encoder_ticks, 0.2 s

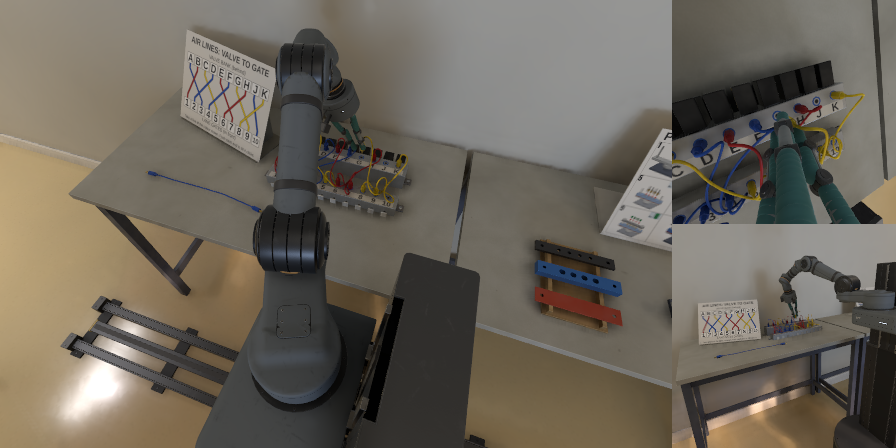R joints 67 7 57 64 -44 68 -20, 149 -654 118, -34 -16 -93, -80 -46 37, 17. Torso joints 833. Base. Camera -37 100 796, 19 -54 -82, -95 -32 0
2814,2130,2691,2774,1544,2824,1825,17,833,0,0,2048

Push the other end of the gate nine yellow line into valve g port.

2816,2127,2710,2752,1542,2835,1817,0,833,0,0,2048
